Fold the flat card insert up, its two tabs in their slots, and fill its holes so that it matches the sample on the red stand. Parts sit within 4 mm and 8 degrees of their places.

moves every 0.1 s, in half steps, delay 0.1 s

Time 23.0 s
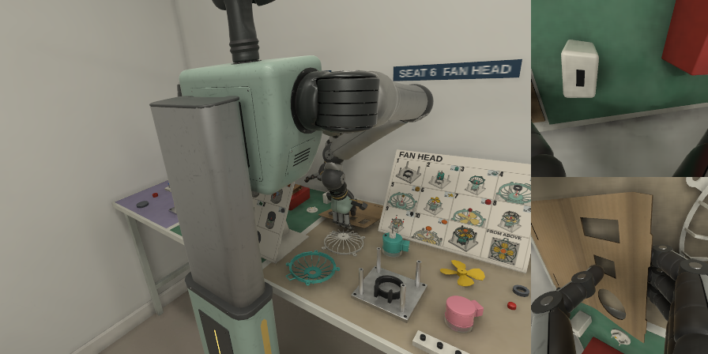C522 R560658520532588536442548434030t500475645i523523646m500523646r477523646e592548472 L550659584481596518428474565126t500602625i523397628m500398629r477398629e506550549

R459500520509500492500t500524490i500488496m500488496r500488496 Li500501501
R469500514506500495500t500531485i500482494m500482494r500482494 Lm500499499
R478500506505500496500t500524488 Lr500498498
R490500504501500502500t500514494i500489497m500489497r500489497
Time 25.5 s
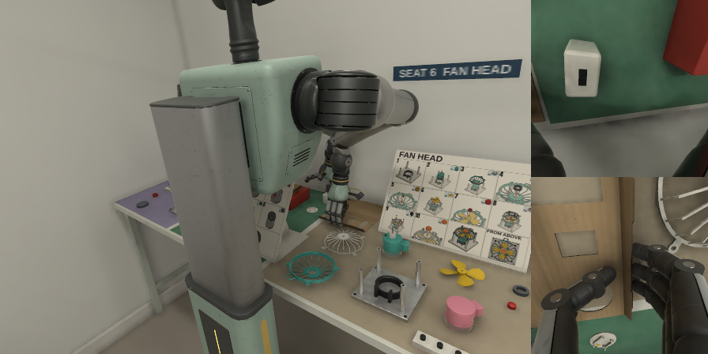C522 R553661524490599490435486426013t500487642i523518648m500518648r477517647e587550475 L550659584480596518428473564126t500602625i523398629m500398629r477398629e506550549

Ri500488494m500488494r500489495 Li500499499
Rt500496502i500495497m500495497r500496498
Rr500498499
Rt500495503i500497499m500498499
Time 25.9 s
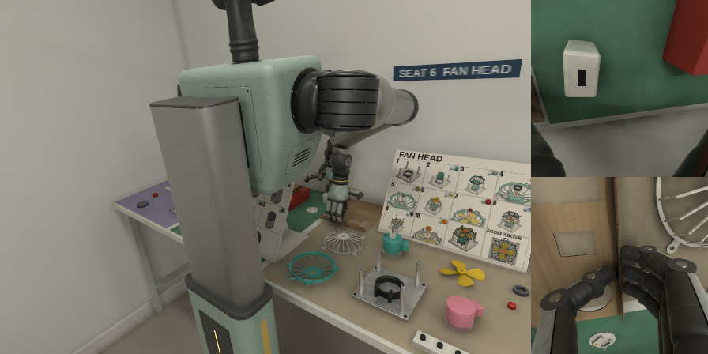C522 R553661524490599490435486426005t500486642i523509644m500509644r477508644e587550475 L550659584481596518428473564126t500602625i523398629m500398629r477398629e506550549

hold
Lr500497498
Li500498499
Lr500498498
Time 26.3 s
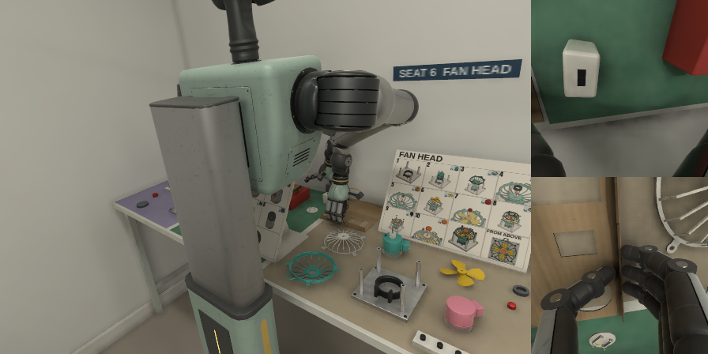C522 R553661524490599490435486426005t500486642i523510644m500509644r477509644e587550475 L550659584480596518428473564126t500602625i523398628m500398628r477397628e506550549

Li500499499
Lr500500499
L496506495
L496498495r500499499
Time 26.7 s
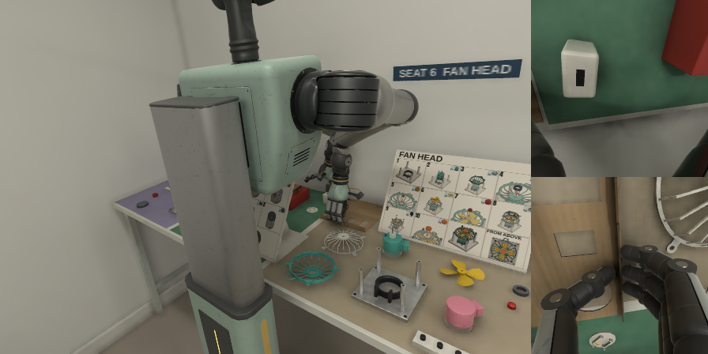C522 R553661524490599490435486426005t500486642i523510644m500509644r477509644e587550475 L550659584480596518428473564126t500602625i523397628m500397628r477397628e506550549

R502504499 L496488495i500499499r500499499
R504504489 L501474492
R504506478 L508464485503502503500i500501500
R506506468 L511474482501504502500r500499500
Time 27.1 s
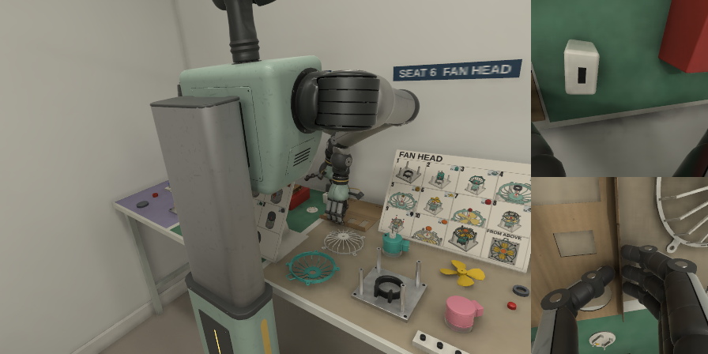C522 R553660523490599490435486425007t500485643i523510644m500509644r477509644e589549474 L551655583479596519429471564126t500602625i523397628m500398629r477398629e507547549

R508508467i500494498m500494498r500494498 L511488485i500499500r500499500
R506508476t500499501i500492497m500492496r500492496 L506496489m500499499r500501500
Rt500500501i500492497m500491496r500491496
Ri500493497m500492496r500493497 Li500501500r500501500
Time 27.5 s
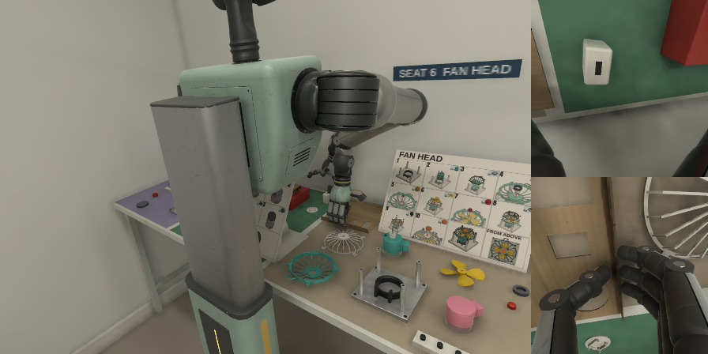C522 R554660519490599491435487425005t500482644i523505643m500505642r477505642e592549472 L553653581479596520430471565126t500602625i523397628m500398629r477398629e508546548

Ri500494497r500496498 Li500501500
Ri500493497m500493497
hold
Ri500512504m500512504r500512504
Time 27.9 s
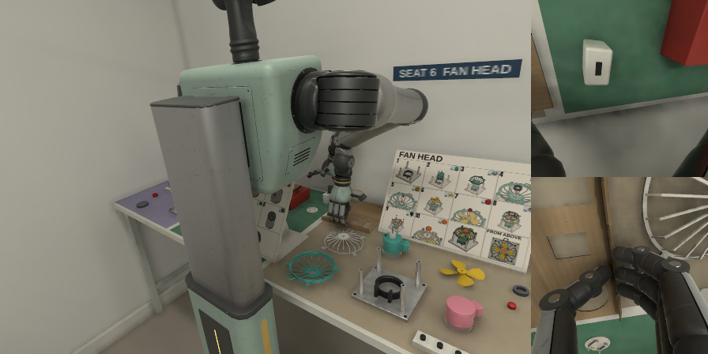C522 R554660519491599491435487425002t500482644i523501642m500501641r477502641e592549472 L553653581479596520430471565126t500602625i523398629m500399629r477399629e508546548

Ri500511502m500511502r500512503
Ri500510501m500510501r500512502
Ri500509499m500509499r500511501
Rt500499500i500509499m500509499r500512501
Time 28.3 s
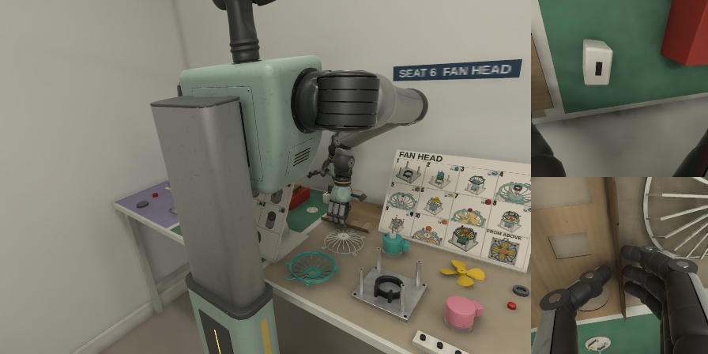C522 R554660519491599491435487425012t500483644i523512644m500512643r477513644e592549472 L553653581478596520430471565126t500602625i523398629m500399629r477399629e508546548

Ri500511500m500511500r500513501
Ri500514502m500514502r500512501
Ri500512502m500512502
Rm500507502
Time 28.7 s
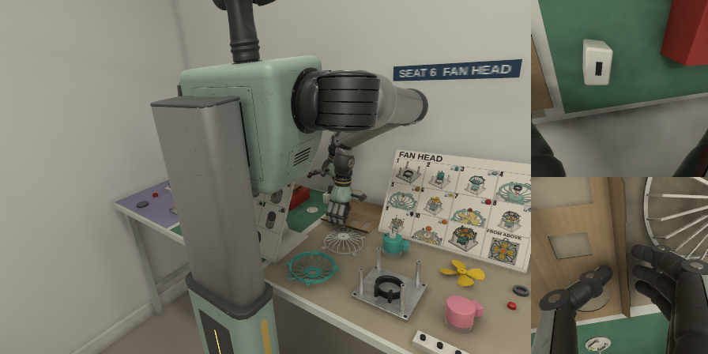C522 R554660519490599491435487425025t500483643i523525644m500525644r477528645e592549472 L553653581478596520430471565126t500602625i523398629m500399629r477399629e508546548

Ri500503501
hold
L499498496
hold
R499506493499500498500 L497500497
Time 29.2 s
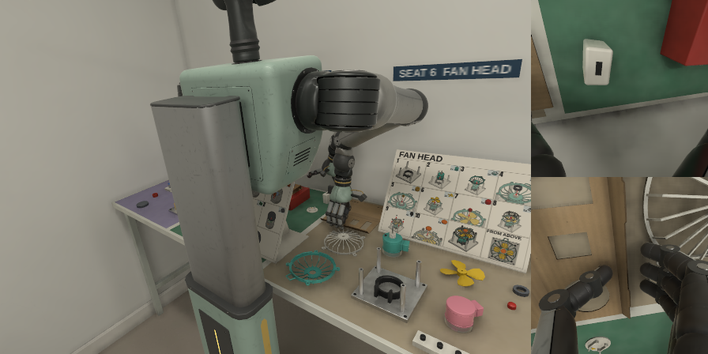C522 R554660519490599490435487425029t500483643i523531646m500530645r477530645e592549472 L553653581479596520430471565126t500602625i523398629m500399629r477399629e508546548

R498504491502500496500 L496502501499500498500
R498502491505500493500 L491508505496498495500
R496496493514500488500 L488516511492496491500
R493490495520500483500 L485524513491494489500
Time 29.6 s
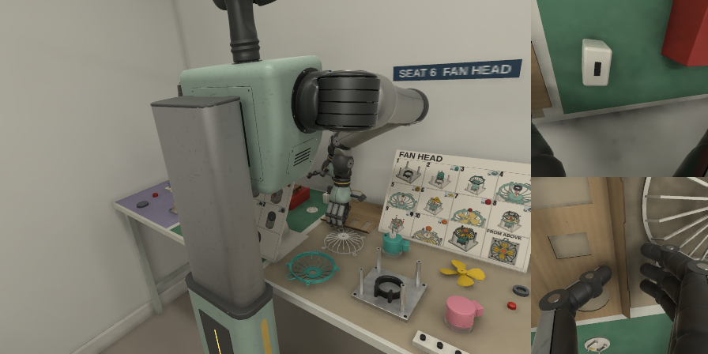C522 R554660518494600494434491425030t500483644i523530646m500530645r477530645e593549471 L552655582480596518429474565126t500602625i523398629m500399629r477399629e505547550

R487490506523500480500 L488526508
R482492516526500478500m500501501r500500501 L494526500497498497500
R480494517526500478500 L497522497
R483496514526500478500i500501501r500500501 L497516497502500499500r500499499
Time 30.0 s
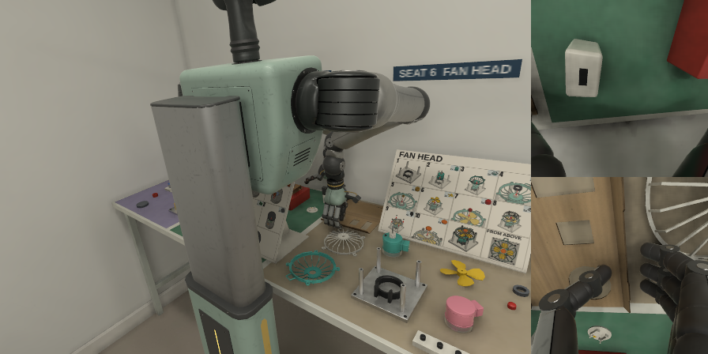C522 R551659521510599511435515426031t500482644i523530646m500531646r477531646e591548473 L550660584484598513426480564126t500602625i523398629m500398629r477399629e503551551

R489498515526500478500m500500501 Lr500499499
R499498517523500480500e476500518
R510496518515500487500 L497510497
R518488521509500492500 Li500499499m500499499r500498499
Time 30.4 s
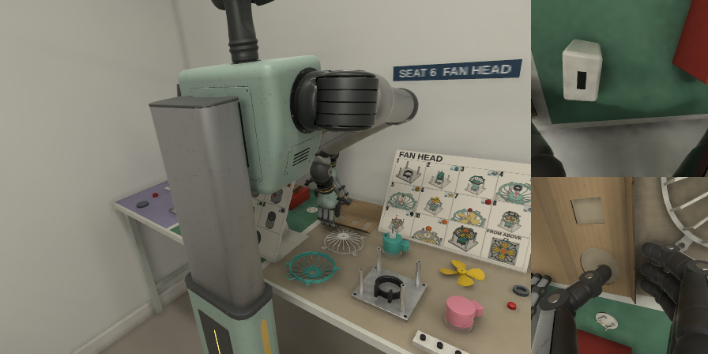C522 R550658525524593528439537430032t500482644i523532647m500531647r477531646e586548476 L550661584487598512426483565126t500602625i523398629m500398629r477398629e502551552

R523472523
R522454526 Lm500499499r500499499
R528438529498500501500i500499500m500499500r500499501
R529432533498500504500r500498501
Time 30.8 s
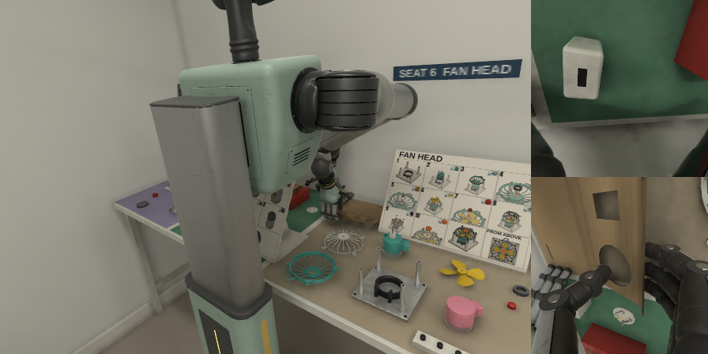C522 R555651531526592530440540431032t500482644i523532647m500532647r477532647e589542476 L551661584487599512425483564126t500602625i523397628m500397628r477397628e502551552

R537434542497500503500
R548444551497500503500m500498499r500496499
R551458559497500503500
R553474560m500499500r500497498e492480507
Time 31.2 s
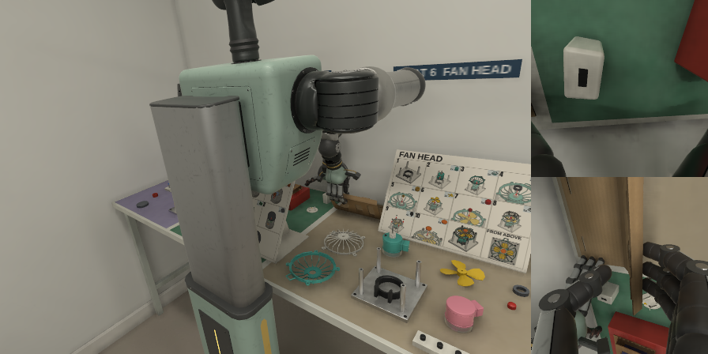C522 R563639539525593528439538430032t500482644i523531647m500531647r477531647e591535475 L551661584487599512425483564126t500602625i523397628m500397628r477397628e502551552

R548488559r500498498
R543498553m500501500r500499498
R533504535502500499500r500501499
R521502521r500502500
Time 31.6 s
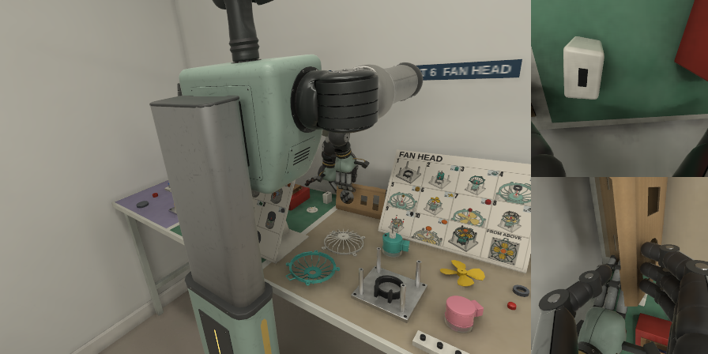C522 R574636553524593527439536430031t500482644i523531647m500531646r477530645e589533477 L551661584487599512425483564126t500602625i523397628m500397628r477397628e502551552

R509500508r500503502 Li500501500
R503500500r500501502
Rr500500501
Ri500499499 Li500499500
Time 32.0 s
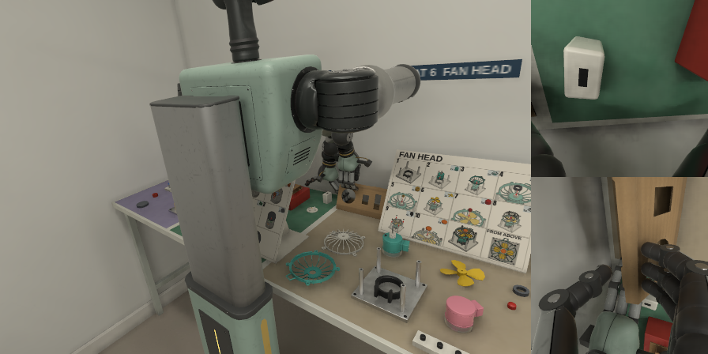C522 R576636555525593528439537430032t500482644i523531647m500531646r477532647e588534477 L551661584488599512425483564126t500602625i523398629m500398629r477398629e502551552

Rr500499500
R499498498
R492498491r500498500
R483496478
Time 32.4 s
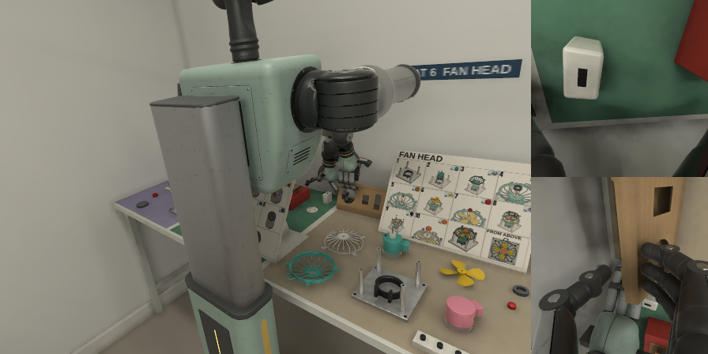C522 R576636555525593528439537430032t500482644i523531646m500531646r477532647e589533477 L551661584487599512425483564126t500602625i523396628m500397628r477397628e502551552

R469494461498500501500r500497499 Li500502500
R455496446i500501500 Lm500500501
R446508435r500499499
R444524432502500499500r500501500 Li500501500
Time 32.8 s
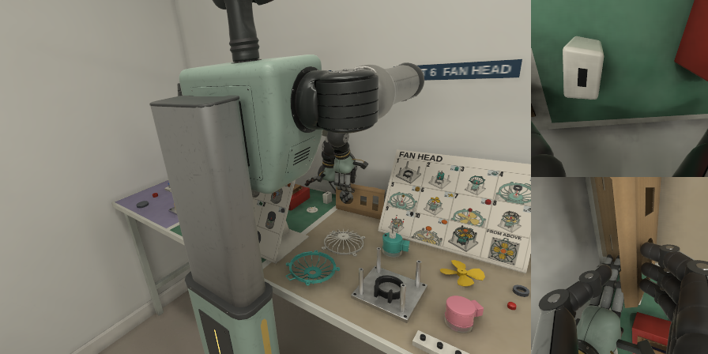C522 R568636546524593528439537430032t500482644i523531646m500531646r477529646e591533475 L551661584487599512425483564126t500602625i523398629m500396628r477398628e502551552

R450538440503500497500e494526502 Lm500501500r500500499
R461540455e491526505 Li500500499m500501500
R472532468502500499500e493522504 Lm500501499r500499499
R486520481e496516501 Li500498498m500500497
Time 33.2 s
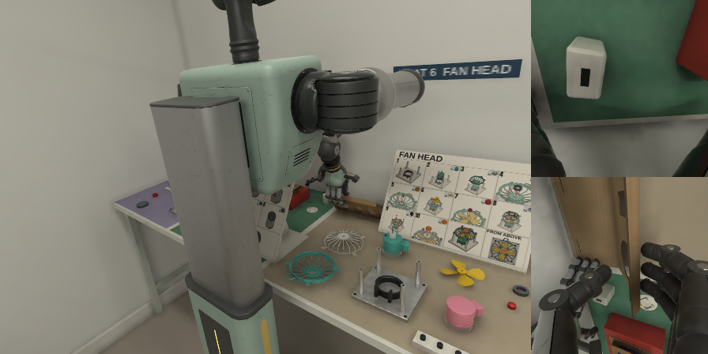C522 R558644534525592529440539430032t500482644i523531646m500531646r477530646e590539476 L551661584488599511425483564126t500602625i523400630m500398630r477400630e502551552

R494510490e500506500 Lm500499497r500497498
Lm500499496
Li500498498m500499495
Li500498498m500498493r500499499
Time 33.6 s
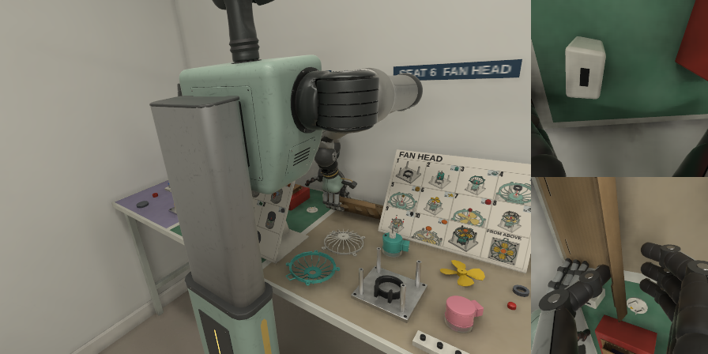C522 R557646532526592529440539430032t500482644i523531646m500531646r477530646e590539476 L551661584487599512425483564126t500602625i523398629m500397628r477397628e502551552

Lm500496491
Lm500494489
Lm500493488
Lm500493487
R502500499 Lm500497494r500501500
Lm500504503
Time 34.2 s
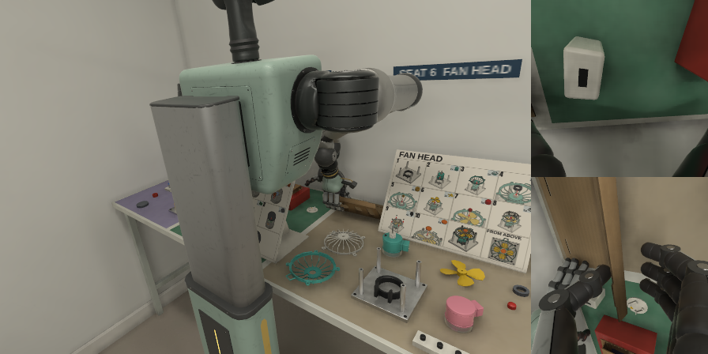C522 R557646532526592529440539430032t500482644i523531646m500531646r477530646e590539476 L551661584487598512425483564126t500602625i523397628m500391623r477397628e502551551

Lm500506506
Rt500498501i500501501
R502498499502500499500t500502501i500497501m500497501r500497501 Lr500499499
R503496497t500503501i500496501m500496501r500496501 Lm500501499
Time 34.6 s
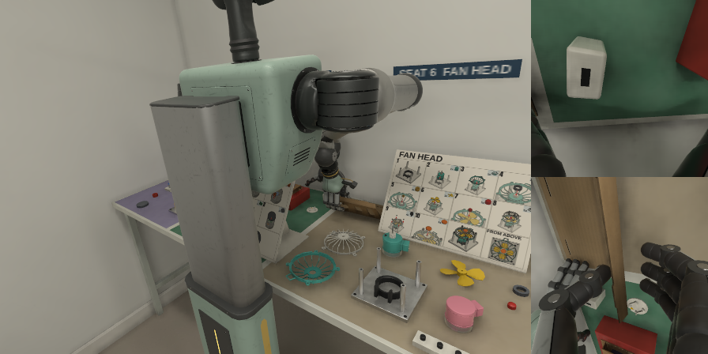C522 R557646532526592529440539431032t500482644i523532646m500531646r477530646e590539476 L551661584488599512425483564126t500602625i523399629m500397628r477399629e502551552

R505496496503500497500t500504500i500495500m500495500r500496500 Li500497498m500501499
R506496495507498496500t500505500i500494500m500494500r500495500 Lm500501498
R508494493507498496500t500505500i500494500m500494500r500494500 Li500498498m500501497r500499499
R508494493506500495500t500505500i500494500m500495500 Lm500501497
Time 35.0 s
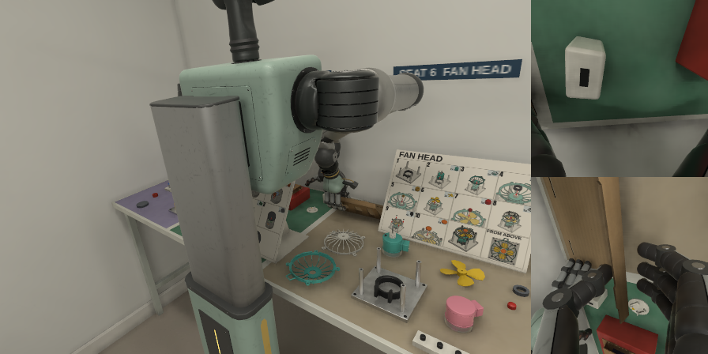C522 R558645532528590533441543431022t500486645i523526647m500526647r477525647e591539475 L551661584488599512425483564126t500602625i523396627m500396628r477398628e502551552

R508494493508500493500t500505500i500494500m500494500r500495500 Lm500500496
R508494493506498495500t500505500i500494500m500494500r500494500 Li500500499m500498493
R509494492506498495500t500505500i500494500m500494500r500494500 Lm500496491
R509496492506500495500i500494500m500494500r500494500 Lm500495490
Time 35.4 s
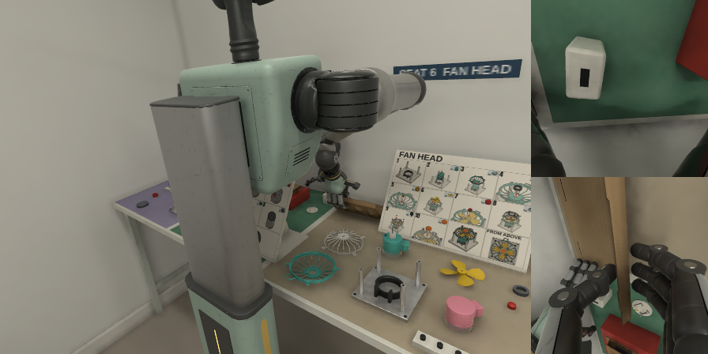C522 R560644531531587537444549433010t500491645i523519647m500519647r477519647e592538474 L551661584488599512425483564126t500602625i523397628m500396627r477398628e502551552

R508496493506500495500i500494500m500494500r500494500 Li500499499m500494488
R505496496i500494500m500494500r500494500 Lm500495490
R503498497503500497500i500494500m500494500r500494500 Lm500502501
Ri500494499m500494499r500494499 Lm500505505
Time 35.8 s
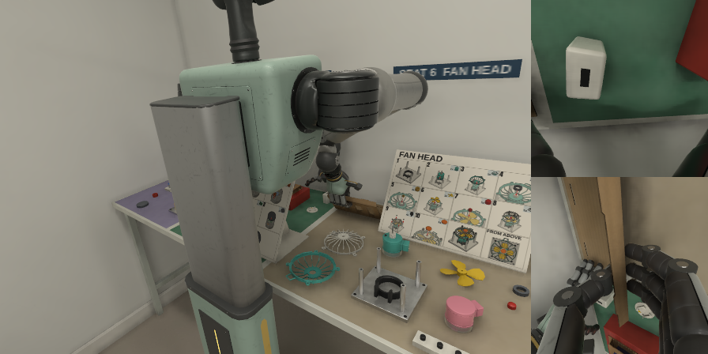C522 R562643530533585541445553435002t500493645i523513647m500513647r477513647e592538474 L551661584487598512425483564126t500602625i523397628m500392623r477397628e502551552

Rt500505498i500497499m500497499r500497499 Lm500505504
Rt500513493i500495497m500495497r500495497
Rt500520489i500491496m500491496r500491496 Li500501500m500502500
Rt500519488i500490495m500490495r500490495 Lm500501499
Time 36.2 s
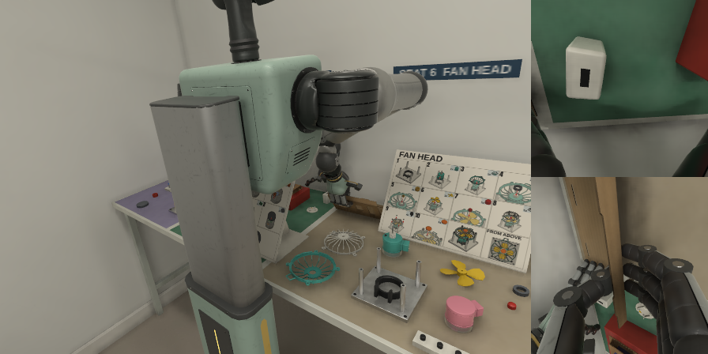C522 R562643530534585541446553435000t500495644i523511647m500511647r477511647e592538474 L551661584487599512425483564126t500602625i523397628m500396628r477398628e502551552

Rt500518490 Lm500501499
Ri500489495m500489495r500489495 Lm500501498
L490500498m500501497
L489488496i500499499m500500496
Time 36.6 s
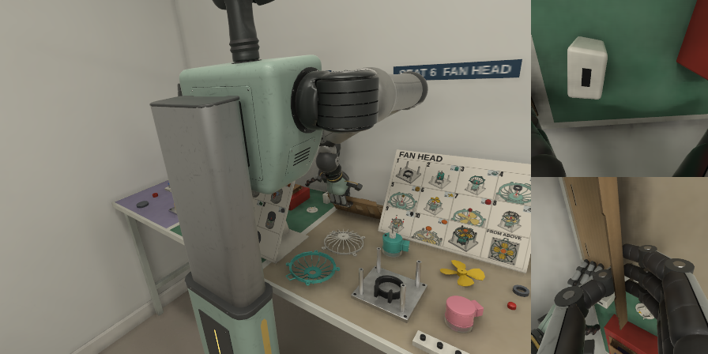C522 R562643530534585541446553435000t500496644i523510646m500510646r477511646e592538474 L551661584488599511425483564126t500602625i523398629m500397628r477398629e502551552

L489472491507506508500m500498493
L491458484505512506500m500495490r500499499
R495498494500502500500 L488462474502520506500m500498497e493464514
R489498491 L484476463502528506500i500499499m500500499r500499500
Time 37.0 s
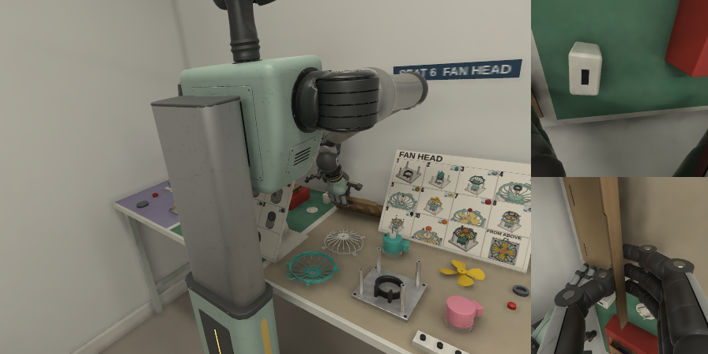C522 R562643530534585541445553435000t500496644i523510646m500510646r477510646e592538474 L550655582485598515430479568126t500602625i523399629m500396628r477398629e500544556

R484498488500504500500 L486486462504528505500m500501500
R481498487500506500500 L488488465504524505500
R482498489500506500500 L490492477501518504500m500498497
R489498491 L492496485500512503500r500501500
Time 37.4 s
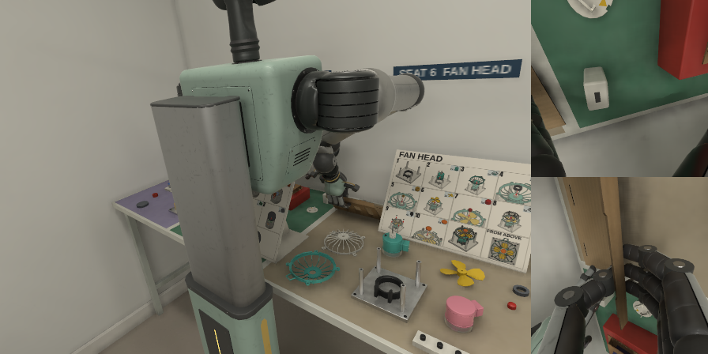C522 R559643528535585539443553437000t500496644i523510646m500510646r477510646e589540476 L547652575485597520446475580126t500602625i523399629m500401632r477397628e497540558

R493500492500502500500 L496496490
R496500495
hold
L499498498
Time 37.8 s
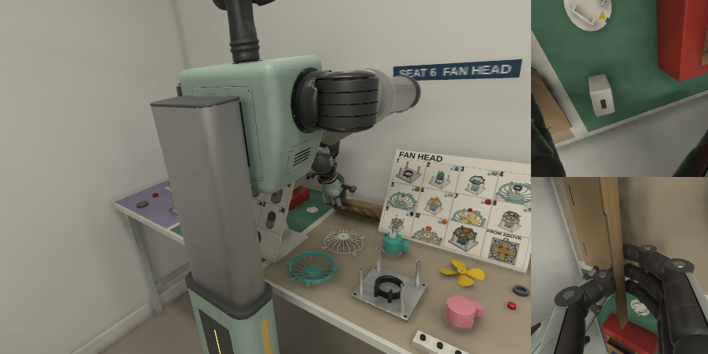C522 R558643527536585539442553438000t500496644i523510646m500510646r477510646e588540476 L546652573485597521449475582126t500602625i523399629m500402633r477398629e497539558

hold
hold
hold
R497498497
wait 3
Rt500511495i500494498m500494498r500494498
Rt500502500i500499500m500499500r500499500
Rt500499500i500501500m500501500r500501500
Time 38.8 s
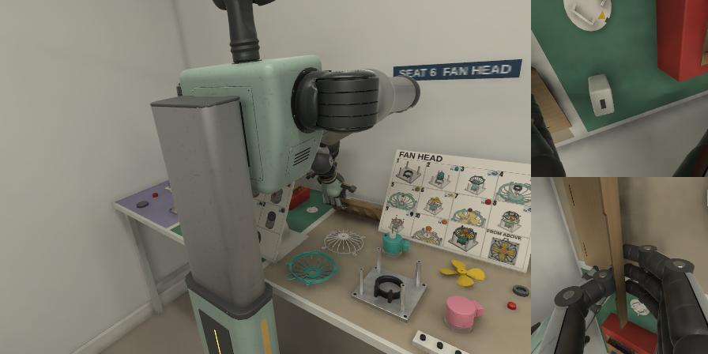C522 R557643527536585539442553438000t500496644i523511646m500511646r477511646e588540477 L546652574485597521449475582126t500602625i523399629m500402633r477398629e497539558

hold
Rt500499499i500501499m500501499r500501499
hold
Rt500496500i500504500m500504500r500504500
Rt500487500i500507500m500507500r500507500
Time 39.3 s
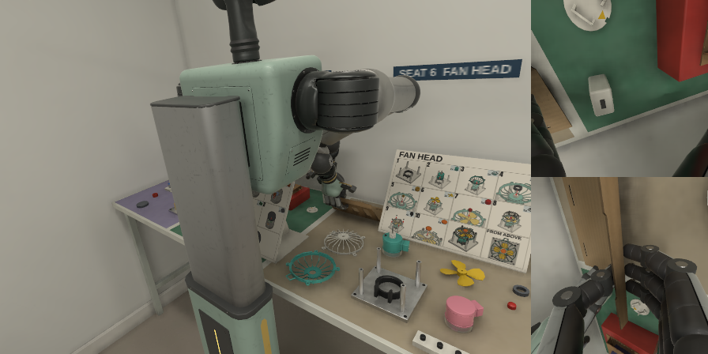C522 R557643527536585539442553438001t500494644i523513646m500513646r477513646e588540477 L546652573485597521449475582126t500602625i523399629m500402633r477398629e497539558

Rt500483500i500510500m500510500r500510500
Rt500485501i500510500m500510500r500510500
Rt500490501i500506500
Ri500502500m500502500r500502500
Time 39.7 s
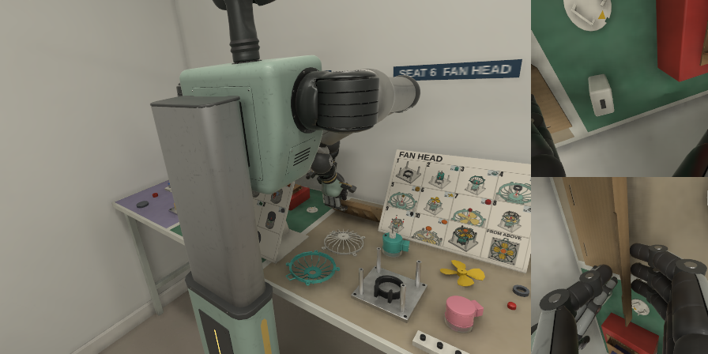C522 R557643527536585539442553438026t500479644i523523646m500523646r477523646e588540477 L546652573485597521449475582126t500602625i523399629m500402633r477398629e497539558

hold
Rr500498500
Rm500499500
R499500498498500501500
R494502500495500504500
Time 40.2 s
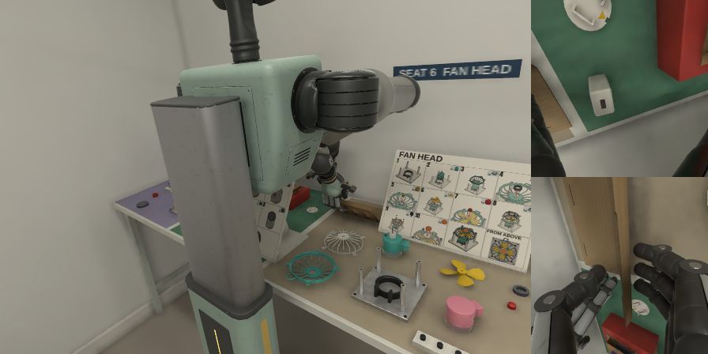C522 R557643527535585538442552437030t500476645i523524646m500524646r477523646e588540476 L546652573485597521449475582126t500602625i523399629m500402633r477398629e497539558

R491506502492500507500
R490508504489500509500
R490506504489500509500
R490504504489500509500
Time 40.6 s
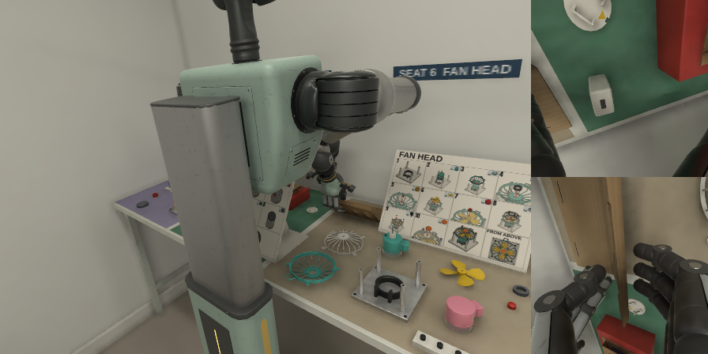C522 R555645528530590532439544434030t500476645i523524646m500523646r477523646e589541476 L546652574485597521449475582126t500602625i523399629m500402633r477398629e497539558

R491504502492500507500
R494502500497500505500
R497500500
hold
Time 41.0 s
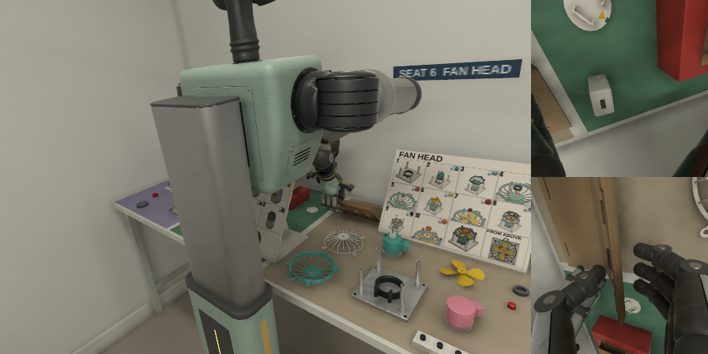C522 R554646529526592529437539433030t500476645i523524646m500523646r477523646e589541476 L546652574485597521449475582126t500602625i523399629m500402633r477398629e497539558

hold
L500510500
L498524501
L498532501
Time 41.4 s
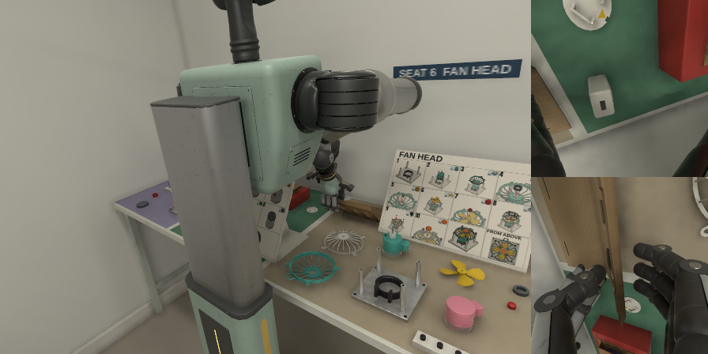C522 R554646529526592529437539433030t500476645i523524646m500523646r477523646e589541476 L546655574485597521449475582126t500602625i523399629m500402633r477398629e498541557

L499536498
L499530498
R502498499 L498526494m500499498
R507494508498500501500 L498522494m500498497
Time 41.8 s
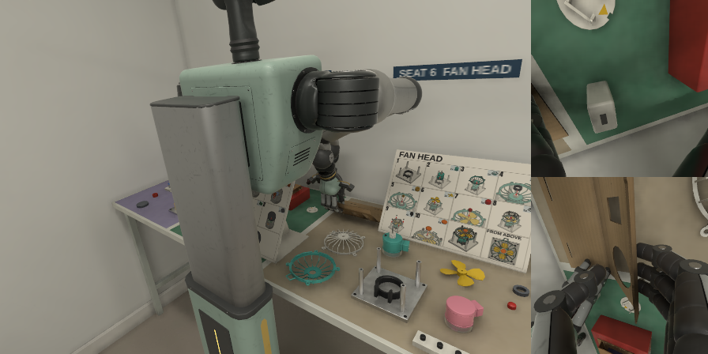C522 R554646529526592529437539433030t500476645i523524646m500523646r477523647e589541476 L547659575486597519448477582126t500602625i523398628m500401632r477398629e498544556

R514488517497500503500 Lm500497496
R525478529497500503500 Lm500497495
R534472536495500504500r500499500 L496516493m500496494
R530476532495500504500 Lm500496492r500499499
